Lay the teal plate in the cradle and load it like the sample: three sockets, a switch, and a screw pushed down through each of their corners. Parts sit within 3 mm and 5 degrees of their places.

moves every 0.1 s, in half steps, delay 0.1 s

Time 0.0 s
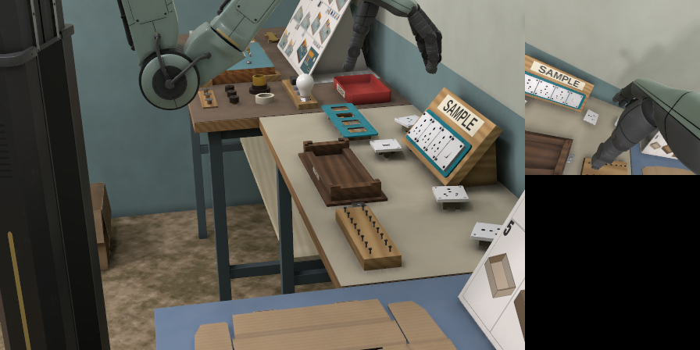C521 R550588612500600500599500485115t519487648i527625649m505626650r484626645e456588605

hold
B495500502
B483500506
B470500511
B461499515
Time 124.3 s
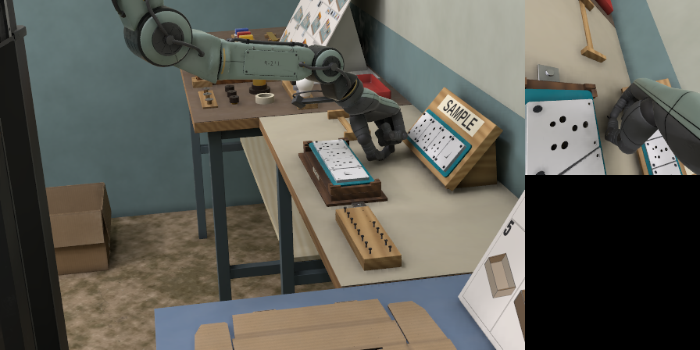C521 R556654670527593475567500574000t522547629i525565631m508552584r486550573e450574622

R497498501500526500500
R497500501500536500500
R497500501498540499500m500500499
R498500499498544499500
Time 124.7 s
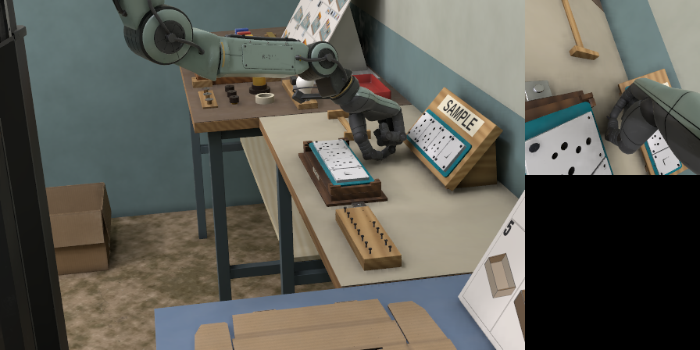C521 R555654670520593469584500554000t522547629i525565631m508552583r486550573e451573625

R498500499500546500500
R497498501500550500500
R498500499497554501500
R498500499497548501500
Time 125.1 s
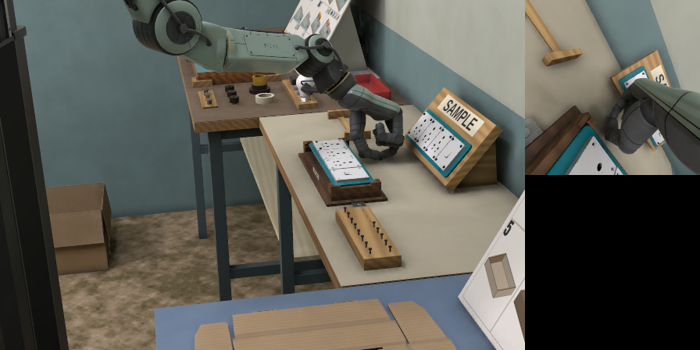C521 R554654669507593464598500519000t522547629i525565631m508552583r486550573e456569632

R497502501498532499500
R498502499500516500500
R498502499
hold
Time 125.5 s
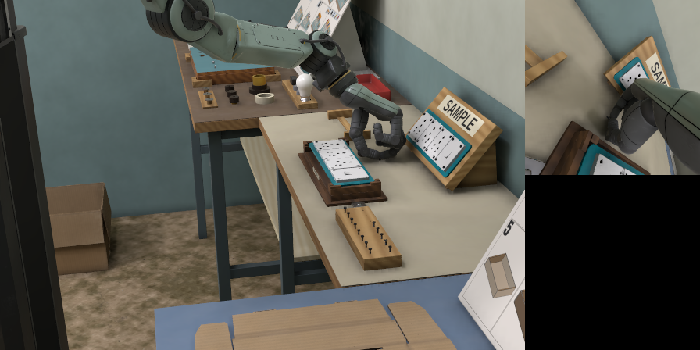C521 R553654669501593463600500504000t522547629i525565631m508552583r486550573e459567636

hold
Rt500501499i500499499
Rt500501500i500499500
Rt500499500i500501500
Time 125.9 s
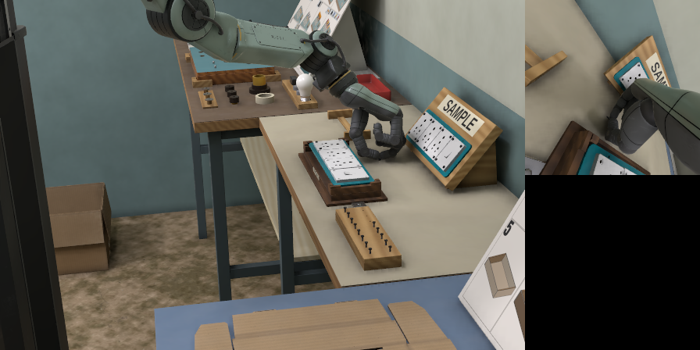C521 R553654669501593463600500504000t522547629i525565631m508552583r486550573e459567637

hold
Rt500498500i500502500
Rt500498500
Rt500498500i499504501
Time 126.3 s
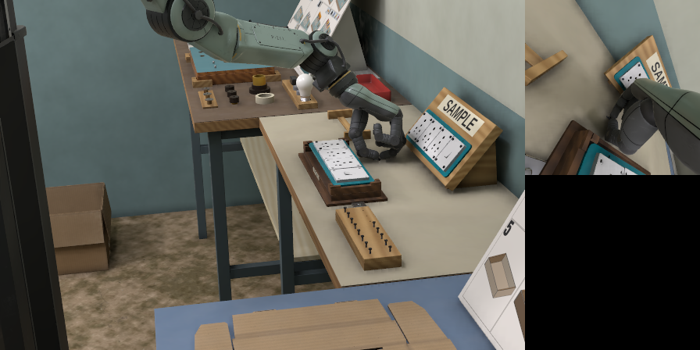C521 R553654669501593463600500504000t522545629i525566630m508552583r486550573e459567636

Ri499504501
Ri499504501
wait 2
Ri499502501
R501498498
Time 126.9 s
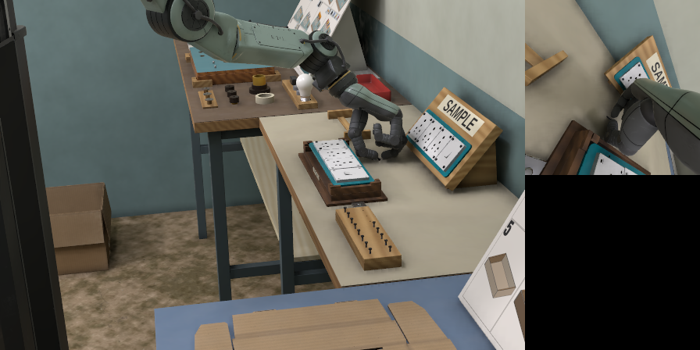C521 R553654669501593463600500504000t521544629i524569630m508552583r486550573e459567636

R501492498504500500500
R500488496513500502500m500500501r500500501
R500488491521500502500i500499500m500500503r500499503
R500492487529500501500m500499504r500499505
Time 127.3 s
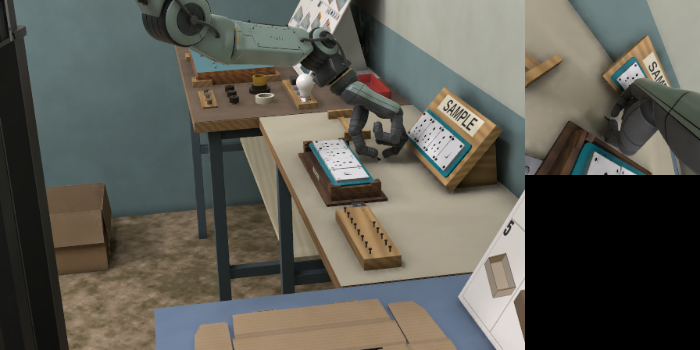C521 R553653669501595469600501504000t521544629i524571631m508552583r486550574e458568634

R501496485533500501500m500499504
R503498486535500501500t501500500m500500503r500500503
R502498487535500501500m500501502
R500498487533502501500m500501502
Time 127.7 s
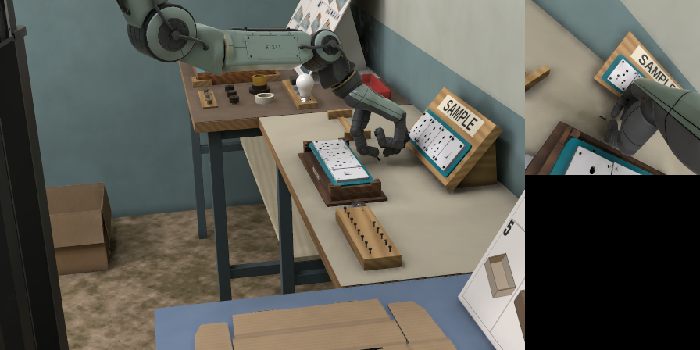C521 R553652667499600494600501504000t522543629i524570631m508551588r486549579e452573625

R501498485533502501500i500499499
R500498487531500500500
R499500488529500501500
R502500492520500501500
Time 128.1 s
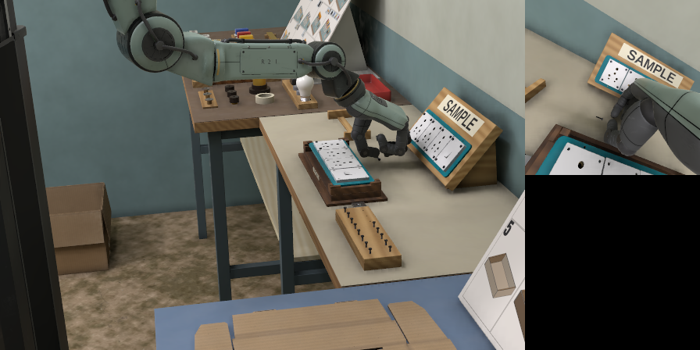C521 R553651665499598518600500504000t522543629i524569631m508552589r486549579e447575618

R500500496509500500500
R500500500
hold
hold
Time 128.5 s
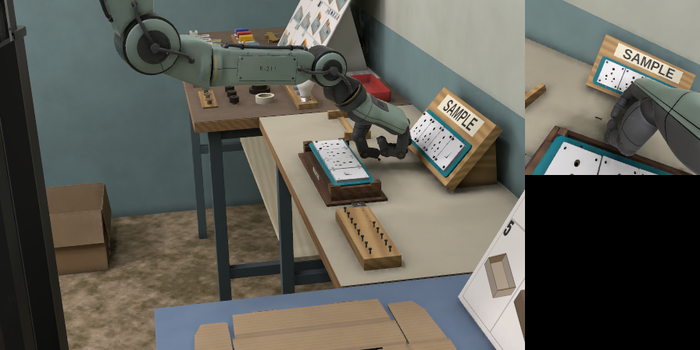C521 R554651665499597524600500504000t522543629i524569630m508552589r486549579e446575616

R499504511500494500500
R498508521500488500500
R500510522500486500500
R499512520500488500500
